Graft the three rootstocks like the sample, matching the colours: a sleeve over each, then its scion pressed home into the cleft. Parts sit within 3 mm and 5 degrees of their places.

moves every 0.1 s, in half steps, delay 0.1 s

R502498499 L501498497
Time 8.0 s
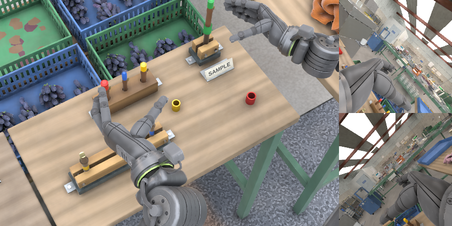C560 R537722437400505496496499600080t513490603i518589604m503590605r489590602l476588586e649744438 L489683365517509598599494484081t513510603i518411604m503411605r489410602l476412586e485729266

R502494499 L501494497
R502482499e498484501 L501482497e500484500
R501464497e498468501 L502464499e499468503
R501446497e498450501 L502446499e499450504
R503430497e496440501 L504430499e498438507
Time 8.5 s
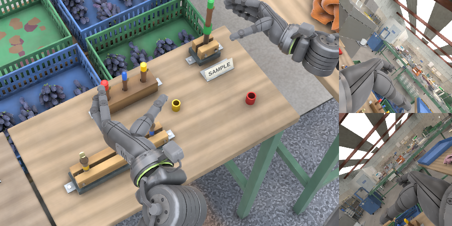C560 R537719437400505496496499600080t513490603i518589604m503590605r489590602l476588586e648740438 L489680365517509598598494484081t513510603i518411604m503411605r489410602l476412586e485725266

R503428497e496438501 L503430497e498436505
R502432499e496438501 L503432497e498436505
R502440499e498442501 L502440499e499442503
R502444499e498444501 L502442499e499444503
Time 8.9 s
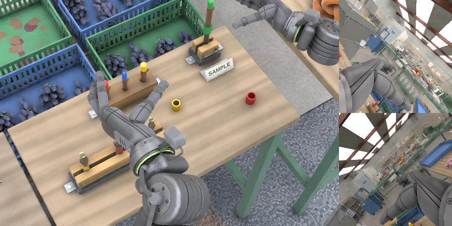C560 R537708437400505496496499600080t513490603i518589604m503590605r489590602l476588586e648730438 L489670365517509598599494484081t513510603i518411604m503411605r489410602l476412586e484715267

R501446497e500448500 L502446499e500448500
R501446497e499446498 L501446497e501448497
R501454497e503446497 L503454497e504448492
R502468499 L503468497e504462492
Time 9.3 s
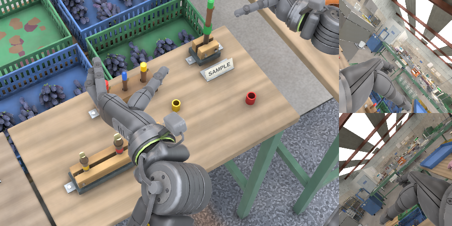C560 R537700437400505496496499600080t513490603i518589604m503590605r489590602l476588586e648722438 L489661365517509598598494484081t513510603i518411604m503411605r489410602l476412586e485706266

hold
L502494499
hold
hold
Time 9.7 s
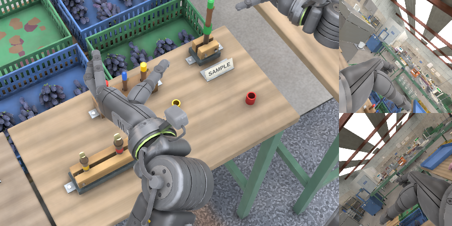C560 R537697437400505496496499600080t513490603i518589604m503590605r489590602l476588586e649719438 L489659365517509598599494484081t513510603i518411604m503411605r489410602l476412586e485704266

hold
hold
hold
Li499500500m500508500r500503501
Li497500500m500529494r500520500l501510505
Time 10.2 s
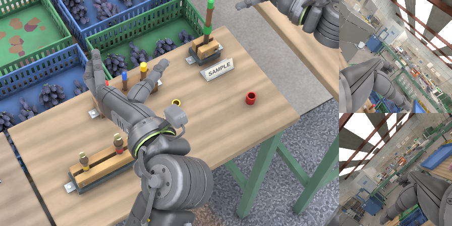C560 R537697437400505496496499600080t513490603i518589604m503590605r489590602l476588586e649719438 L489658365517509598599494484081t513510603i518411604m503412605r489410602l476412586e485704266

Li496500500m501547476r501549484l504536503
Li496500500m502542464r502551463l506553484
Lm502524467r502534457l505543462
Lr501511471l502520462
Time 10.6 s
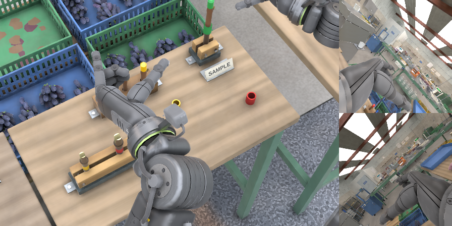C560 R537697437400505496496499600080t513490603i518589604m503590605r489590602l476588586e649719438 L489658365517509598599494484061t513510603i513412604m505462572r491465570l482465573e485704266

Lm500502493l501503480
Lm500501495
L502500499m500500496r500500498l501500498
L496512512498502501500
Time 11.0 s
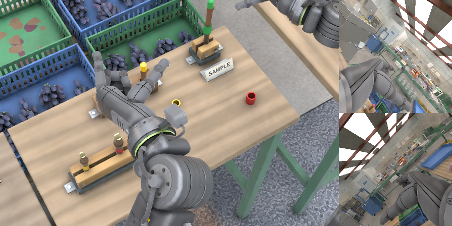C560 R537697437400505496496499600080t513490603i518589604m503590605r489590602l476588586e649719438 L489658365517509598599494484060t513511603i513412604m505464563r491467559l482468553e485704266

L485542537494504500500e496532531
L473588575488508502500r500500498l500500499e497562552
L467650617482510502500e503602583
L476716650474514505500e522640600
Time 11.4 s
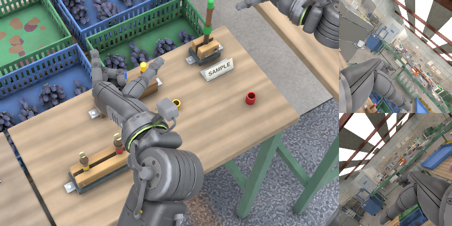C560 R537697437400505496496499600080t513490603i518589604m503590605r489590602l476588586e649719438 L486669374520514597598494481060t513511603i513412604m505463562r491467557l482468551e484711272

L506782671467518507500e551674611
L554834674462524511500r500499499e590698613
L617866661457528515500l500499499e631706603
L679866637458532519500e668698588
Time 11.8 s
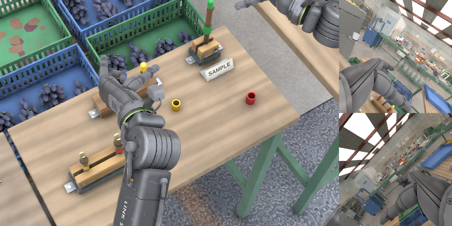C560 R537697438400505496496499600080t513490603i518589604m503590605r489590602l476588586e649719438 L489716400530532590595494471060t513511603i513412604m505463562r491466556l482468550e495739289

L729836605461536522500e693674569
L753782576469538521500e700640551
L745716548477536520500e686602535
L707650528484530516500e652568524
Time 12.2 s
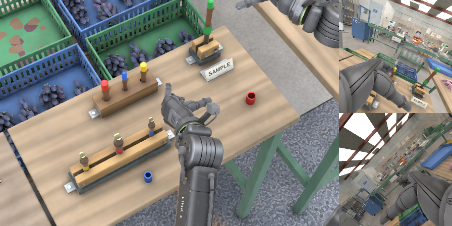C560 R537697438400505496496499600080t513490603i518589604m503590605r489590602l476588586e649719438 L525764414541551576589497454060t513511603i513412604m505463562r491466556l482467550e524763298

L644590514489520512500e606538514
L582544504
hold
hold
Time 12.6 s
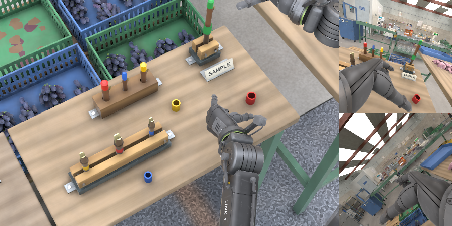C560 R537697438400505496496499600080t513490603i518589604m503590605r489590602l476588586e649719438 L543776416544557570585500447060t513511603i513412604m505463562r491466556l482467550e537768299

hold
L501500497
hold
hold
R501498496
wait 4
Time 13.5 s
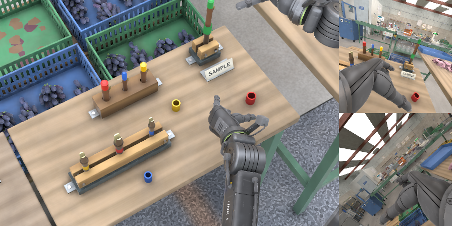C560 R537697437400505496496499600080t513490603i518589604m503590605r489590602l476588586e649719438 L543776416544557569585500447060t513511603i513412604m505463562r491466556l482467550e538768299

L501496496
hold
hold
L501498496
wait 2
L503508503500502500500t500495501i500506501
L508518512t500489501i500511501
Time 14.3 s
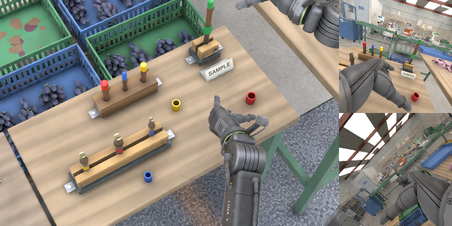C560 R537697438400505496496499600080t513490603i518589604m503590605r489590602l476588586e649719438 L543776416544557569585500447060t513510603i513413604m505463562r491466556l482467550e538768299

L516538528500506500500t500488501i500512501
L523558543502510499500t500487500i500508499
L530576557502514499500t500493500i500504499
L533586565502516499500t500485500i500511500m500500499r500500499
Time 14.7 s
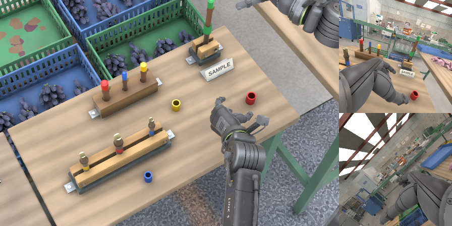C560 R537697437400505496496499600080t513490603i518589604m503590605r489590602l476588586e649719438 L546782420546557568583500444039t513496604i513426606m505463562r491466556l482467550e539768303

L535582564500516500500t500497500i500501500m500500501r501500500
L535572558500514500500t500488499i500512499m500500499r500500499e502482567
L530554545t500503500i500498500m500500501r500500501e499482558
L524538534501506502500i500498500e499484545
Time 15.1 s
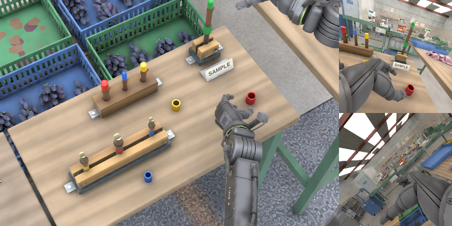C560 R537697438400505496496499600080t513490603i518589604m503590605r489590602l476588586e649719438 L552795430552557564578500437025t513486604i513435605m505463562r492466555l482467550e541766313

L515522518
hold
hold
hold
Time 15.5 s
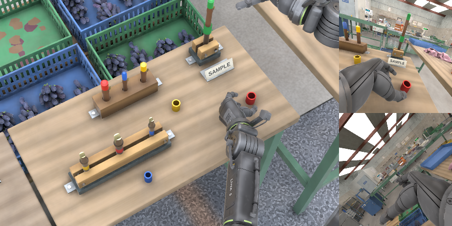C560 R537697438400505496496499600080t513490603i518589604m503590605r489590602l476588586e649719438 L554799434553557563577500436032t513491605i513430606m505463563r492466556l482467550e541765317

hold
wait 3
Le487494505
Le467486509
L499498498e448478514
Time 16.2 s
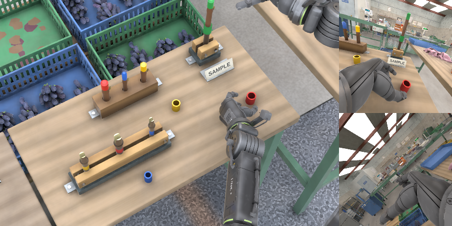C560 R537697438400505496496499600080t513490603i518589604m503590605r489590602l476588586e649719438 L554798434553557563577500436032t513491605i513430606m505463563r492466556l482467550e539764317

Le437470520
Le432464524
L502502499t500495500i500504500e441464527
L506504504e466472529
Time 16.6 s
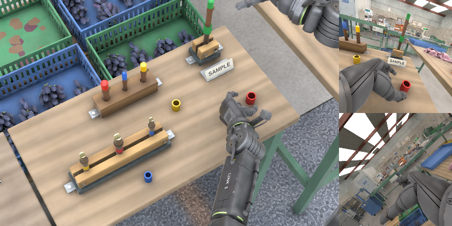C560 R537697438400505496496499600080t513490603i518589604m503590605r489590602l476588586e649719438 L554799434553557563577501436031t513491605i513431606m505463563r492466556l482467550e530759320

L513512513t500495500i500505500e490480533
L520520523499500498500t501489499i501511499m500500499r500500499e514484540
L525524529t500499500i500502500e526486546
L524524528e532488544
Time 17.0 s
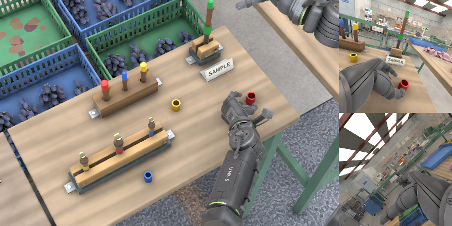C560 R537697437400505496496499600080t513490603i518589604m503590605r489590602l476588586e649719438 L557801437553556563577500436018t513482604i513440605m505463562r492466555l482467550e530757325

L520518521e527490535
hold
L506504504
hold
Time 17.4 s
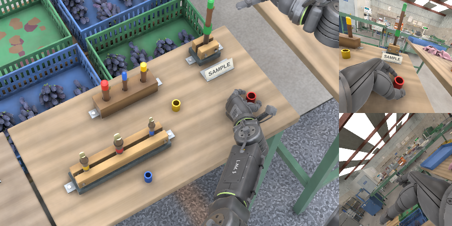C560 R537697438400505496496499600080t513490603i518589604m503590605r489590602l476588586e649719438 L559804440553556563577500436023t513486605i513436606m505463562r492466555l482467550e533755329

hold
hold
Lt500498500i500503500
Lt500495500i500506500
hold
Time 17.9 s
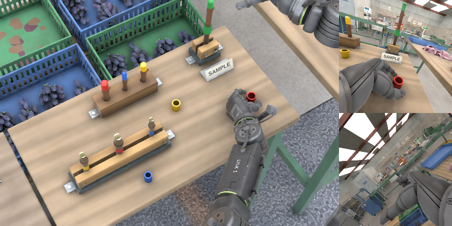C560 R537697438400505496496499600080t513490603i518589604m503590605r489590602l476588586e649719438 L560804440553557563577500436020t513484605i513439606m505463562r492466555l482467550e534755330

Lt500495500i500506500m500500501
Lt500495500i500506500
Lt500495500i500506500
Lt500495500i500506500
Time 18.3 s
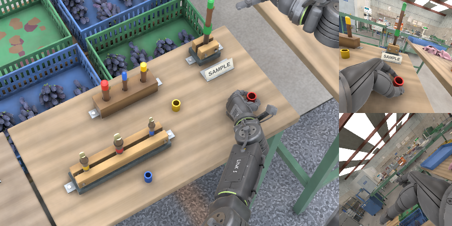C560 R537697438400505496496499600080t513490603i518589604m503590605r489590602l476588586e649719438 L560804440553557563577500436012t513479605i513445606m505463563r492466555l482467550e534755330

Lt500496499i500505499
Lt500492498i501509497m500500498r500500499l500500499
Lt501487496i502513495m500500497r500500497l500500498
L499496498i502512496
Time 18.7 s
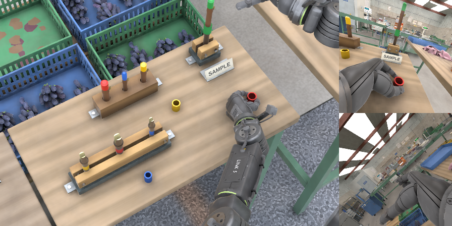C560 R537697438400505496496499600080t513490603i518589604m503590605r489590602l476588586e649719438 L559804440553557563577500436011t513479605i513447605m505463561r492466554l482467549e534755330

L499490496t501485496i502513496m500500497l501500498
L498478494501498502500m500500497r500500498l501499498
L494460489t501486496r500500498
L490442482501496502500
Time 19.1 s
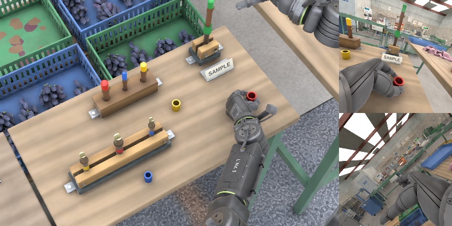C560 R537697438400505496496499600080t513490603i518589604m503590605r489590602l476588586e649719438 L559802440552557563577500436011t513478605i513446605m505463558r492466551l483466546e532755329

L476424468500492500500m500500497r500500498l500500498
L462410452500488500500e426484458
L449402437500486500500e418482446
L438400426500482500500m500500498r500499498l500500498e417480438
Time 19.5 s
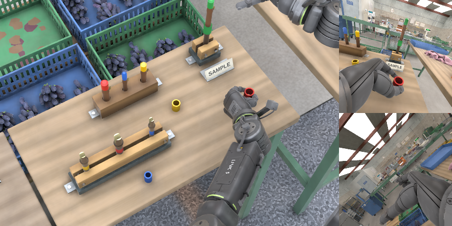C560 R537697438400505496495499600080t513490603i518589604m503590605r489590602l476588586e649719438 L554789434549557566580500441011t513478604i513446605m505463555r492466550l482466545e521753323

L430402420500480500500e423482431
L424406416500478500500e431480429
L417412414500478500500t500487497m500499499r500499499l500499499e437478427
L415418413502476499500e442476425
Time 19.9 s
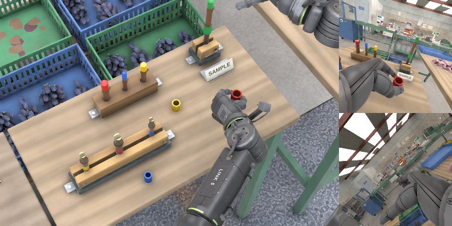C560 R537697438400505495495499600080t513490603i518589604m503590605r489590602l476588586e649719438 L542775422541558571587500450011t513478604i513446605m505463554r492465548l482466543e510750312

L407426414502474499500e446474423
L403432415502474499500e450472422
L395442416500472500500r499499499e454470421
L389450418500472500500e457466420
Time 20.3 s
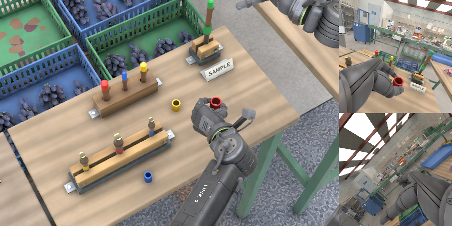C560 R537697437400505496495499600080t513490603i518589604m503590605r489590602l476588586e649719438 L527764410531557576593500462011t512478605i513446605m505462553r492465547l482465543e502746300

L384464422500472500500e463466418
L379474425500474500500e467464418
L373492434500474500500e476468424
L370506441501474502500e483472432
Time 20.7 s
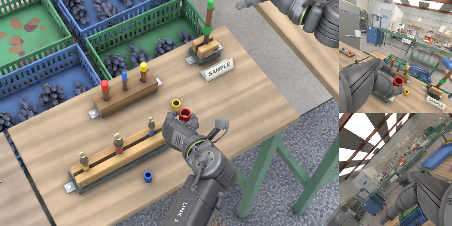C560 R537697437400505496495499600080t513490603i518589604m503590605r489590602l476588586e649719438 L508759399520557579597500476011t512478605i513446605m505462553r491464547l482465542e496741288

L369524452501476502500e489478444
L371536462501478502500e494484458
L379544470500480500500e496488470
L388544475500482500500e498492482
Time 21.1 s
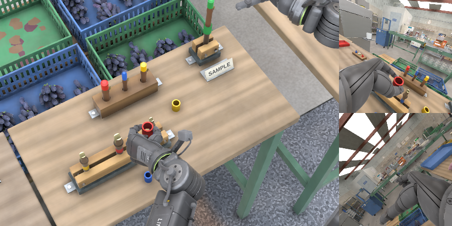C560 R537697437400505496496499600080t513490603i518589604m503590605r489590602l476588586e649719438 L488764393510557581599500487011t512478605i513446605m505462553r491464547l482465542e494738280

L404538478500486500500e498494488
L418526478500490500500e497492491
L436514480500492500500t502486497e496492489
L453502480e495490491
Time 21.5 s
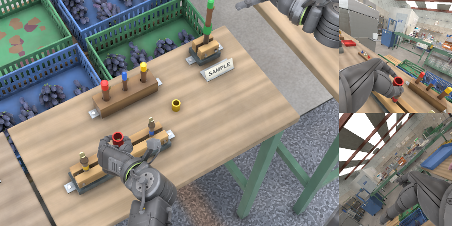C560 R537697437400505496496499600080t513490603i518589604m503590605r489590602l476588586e649719438 L473769390505557582600500494011t512478605i513446605m505462553r491464547l482465542e494736278

L472498486
L486496490501498502500
hold
hold
